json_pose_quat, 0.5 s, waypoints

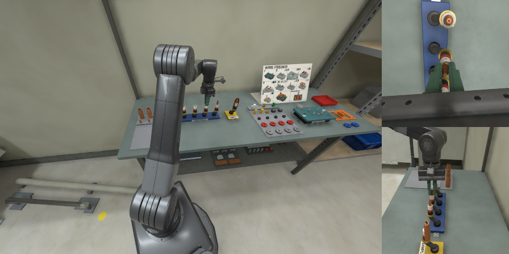R 466 -478 144, 0 0 -100, -97 24 0, 11. Base. Camera -98 -43 620, 62 -35 -70, -49 -87 0
{"arm": {"position": [0.466, -0.478, 0.144], "rotation": [0.001, 0.617, -0.787, 0.000], "gripper": 0.011}, "base": [0.000, 0.000, 0.000]}

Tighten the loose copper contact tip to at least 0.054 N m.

{"arm": {"position": [0.466, -0.477, 0.144], "rotation": [0.002, 0.110, -0.994, 0.000], "gripper": 0.000}}
